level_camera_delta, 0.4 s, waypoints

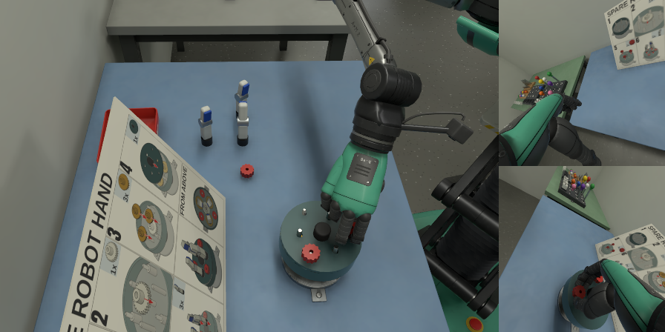R 170 577 345, 1 100 0, -41 0 -91, 17, tips 14 32 124, 25 63 125, 6 64 125, -10 42 56, -22 41 52. L 342 445 76, 0 100 0, 75 0 66, 96, tips 15 12 123, 21 -106 124, 4 -106 125, -12 -107 122, -28 -104 102. Base. Camera 686, 2 78 62, 100 -2 0

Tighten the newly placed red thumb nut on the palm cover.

R500501500501603501485t504524490i497488495m500487495r500500500l501499501 L500500500 B500500500
